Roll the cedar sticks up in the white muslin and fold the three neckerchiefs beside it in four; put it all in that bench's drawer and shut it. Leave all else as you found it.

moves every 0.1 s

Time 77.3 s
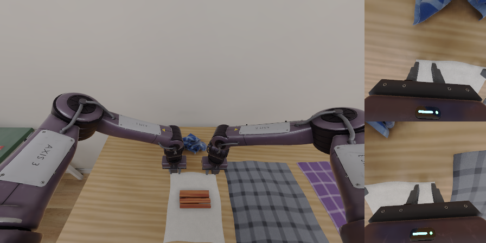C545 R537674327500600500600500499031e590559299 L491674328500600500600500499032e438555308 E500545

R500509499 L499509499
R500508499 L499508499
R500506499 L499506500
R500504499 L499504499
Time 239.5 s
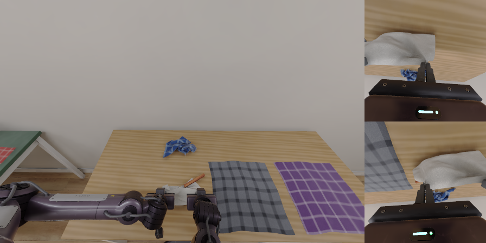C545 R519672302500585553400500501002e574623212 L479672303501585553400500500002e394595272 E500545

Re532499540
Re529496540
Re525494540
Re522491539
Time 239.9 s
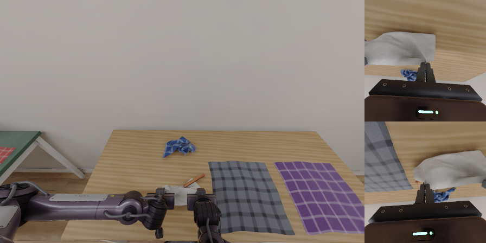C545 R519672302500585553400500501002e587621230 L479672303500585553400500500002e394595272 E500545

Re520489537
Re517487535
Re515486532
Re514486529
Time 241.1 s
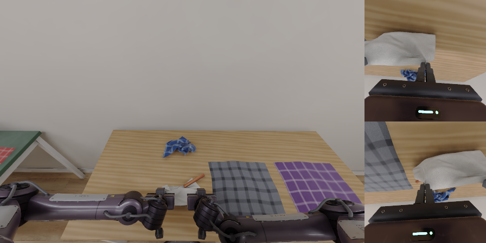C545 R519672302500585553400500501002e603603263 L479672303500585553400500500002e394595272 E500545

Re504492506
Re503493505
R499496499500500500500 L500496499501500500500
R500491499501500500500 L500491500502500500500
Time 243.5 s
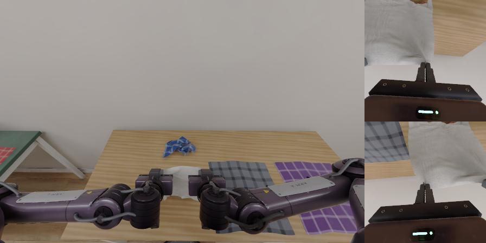C545 R519630309500571571400500501002e607582280 L479629309501571570400500501002e389591269 E500545

R500491500 L503491500e512541463
R500491499 L505488499501501500500e527552456
R500491499 L505487500e546558451
R501492500 L494493501500498501500e551550449
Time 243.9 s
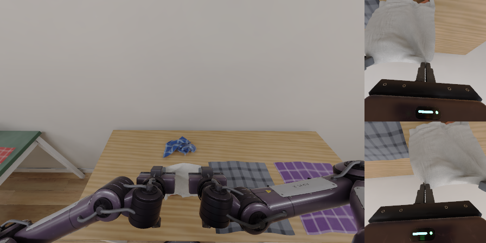C545 R519626309500571571400500501002e608583278 L482624310503570571400501503002e401612250 E500545

R501495500 L489499501e531525468
L494500500500498501500e510507491
hold
hold
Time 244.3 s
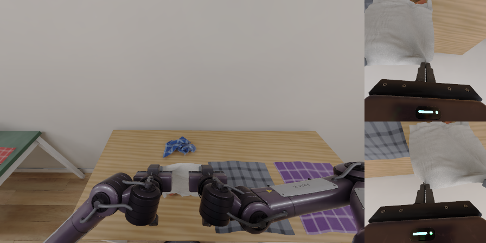C545 R519624310500571571400500501002e607583278 L479624310500571571400500500002e408619242 E500545

hold
hold
R499499497e497496506
Re496495508 L500499498
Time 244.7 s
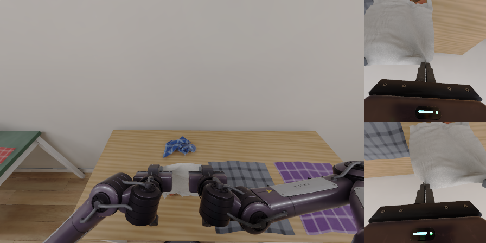C545 R519624310500571571400500501002e607582279 L479624310500571571400500500002e408619242 E500545

hold
hold
hold
hold
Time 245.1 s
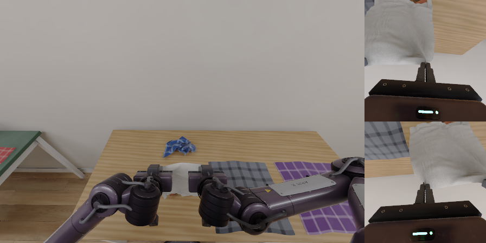C545 R519624310500571571400500501002e607582280 L479624310500571571400500500002e408619241 E500545

R500499498
hold
hold
hold
hold
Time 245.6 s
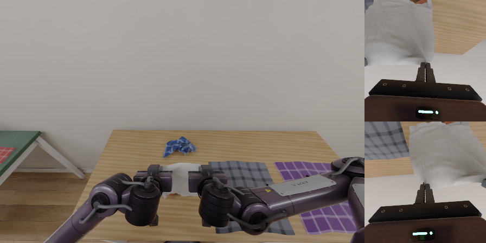C545 R519624310500571571400500501002e607582280 L479624310500571571400500500002e408619241 E500545

B498503500
B494511500
B489522500
B483532500
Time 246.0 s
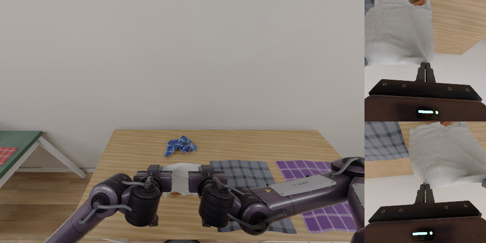C545 R518624309500571571400499501002e604581279 L478624310500571571400499500002e406619240 E500545

B478541500
B475548500
B473553500
B471555500
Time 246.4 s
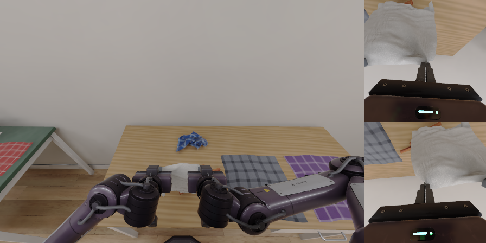C545 R518624309500571571400500501002e606582281 L478624310500571571400500500002e408619241 E500545

B471555500
B472553500
B474548500
B477542500
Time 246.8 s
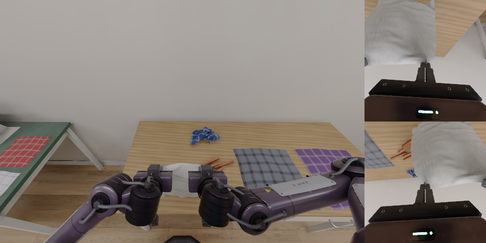C545 R519624310501571571400500501002e605582279 L479624310501571571400500500002e407619240 E500545

B482535500
B487526500
B492515500
hold
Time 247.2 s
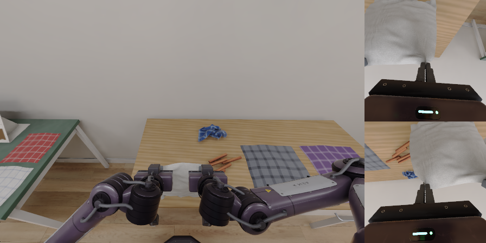C545 R520624310501571571400500501002e608582281 L480624311501571571400501500002e410619242 E500545

hold
hold
hold
hold
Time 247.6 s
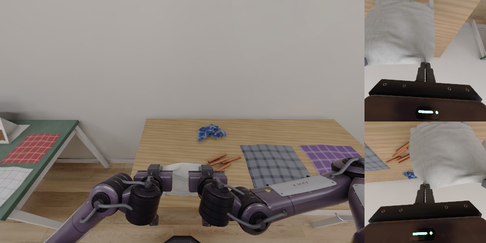C545 R518624310500571571400499501002e605582280 L478624310500571571400500500002e407619241 E500545

hold
hold
hold
hold
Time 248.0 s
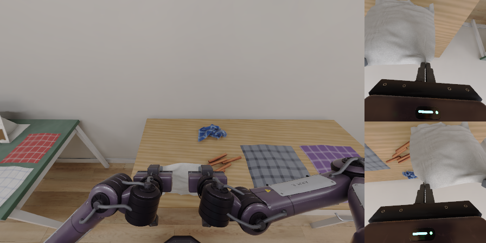C545 R519624310500571571400500501002e607582281 L479624310500571571400500500002e409619242 E500545

hold
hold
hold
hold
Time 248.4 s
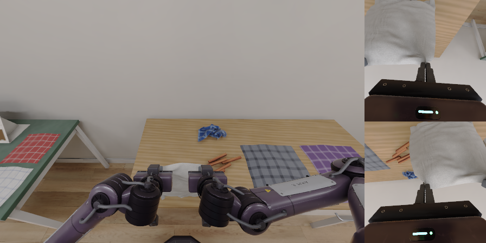C545 R519624310500571571400500501002e606582280 L479624310500571571400500500002e408619241 E500545

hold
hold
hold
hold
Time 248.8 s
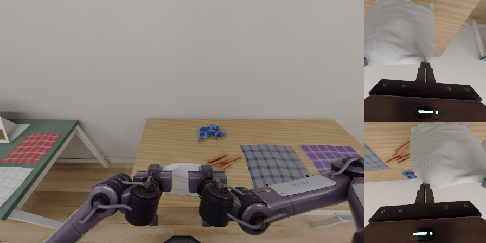C545 R519624310500571571400500501002e607582280 L479624310500571571400500500002e408619241 E500545

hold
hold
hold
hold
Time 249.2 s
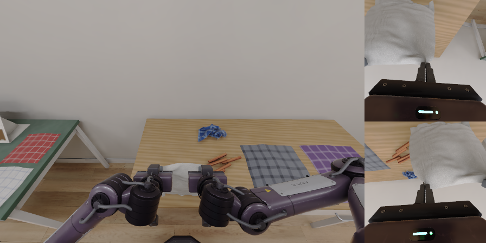C545 R519624310500571571400500501002e607582280 L479624310500571571400500500002e408619241 E500545

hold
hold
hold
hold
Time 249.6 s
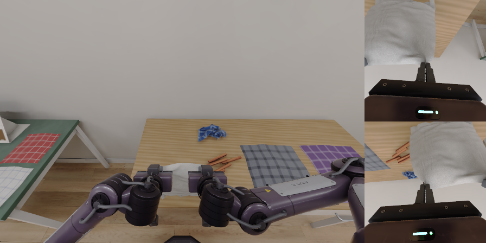C545 R519624310500571571400500501002e607582280 L479624310500571571400500500002e408619241 E500545

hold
R500505499 L500505499
R500512500 L500512500
R499520504 L500520504
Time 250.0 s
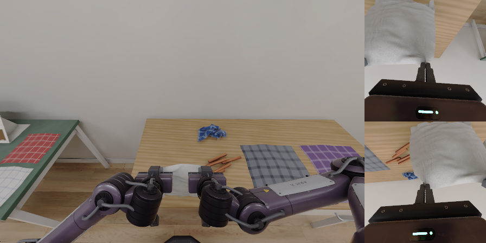C545 R519628310500570571400500501002e606581281 L479628311500570571400500500002e406617245 E500545

R499527507499500500500 L500527507499501500500
R500528511497500500500 L499528511497501500500
R500526514496499500500 L499526514496500500500
R500525515496500500500 L500525515496500500500
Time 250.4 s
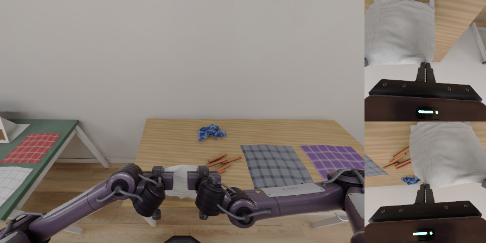C545 R519640316500574567400500501002e606588276 L479640316500573568400500501002e401610257 E500545

R500524516497500500500 L501525516496500500500
R499524518496500500500 L500524518495500499500
R499524519496500500500 L499524519494500499500
R500524518495500500500 L499523518493500500500
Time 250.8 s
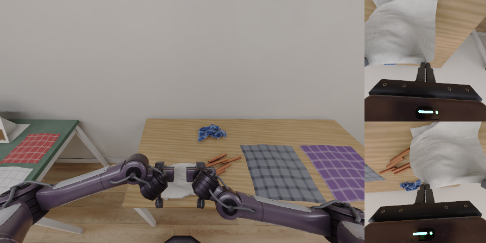C545 R518651324501578562400500501002e602605261 L479651325500578562400500500002e399599273 E500545

R500522519495500500500 L499523518493500500500e503487517
R501523518494500500500 L500522518494500500500e504489517
R501523519493500500500 L500522519494501500500
R501523519493500500500 L500523518493501499500
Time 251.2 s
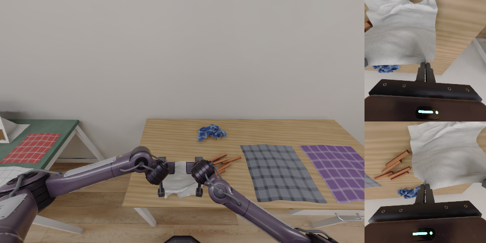C545 R519660332501584555400500501002e588619246 L479661333500583555400499501002e401595279 E500545

R501522519493500500500 L500522519493500499500
R500522519493500500500 L501522519493500500500
R500522519494500501500 L500521519493500500500
R500522518494500501500 L500521518493500500500
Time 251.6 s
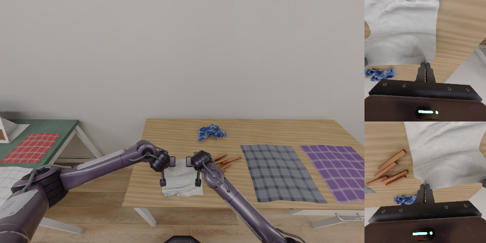C545 R519672342500590544400500501002e573625244 L479672343500590544400500501002e406596282 E500545

R500521517494500500500 L501521517493500500500
R500516514495500500500 L501516513495500500500
R501510509496500500500 L500510508497500500500
R501504503 L500504503
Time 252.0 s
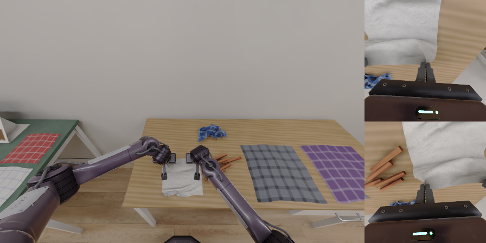C545 R519679348500593537400500501002e564626248 L479679348500593537400500501002e412598284 E500545

hold
hold
L500499499
hold
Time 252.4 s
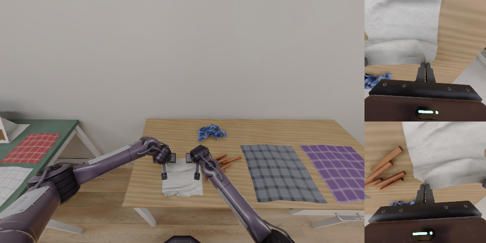C545 R519679348500593537400500501002e564626248 L479679348500593538400500501002e412598285 E500545

hold
R500499500 L500499500
R500499500 L500499500
hold
hold
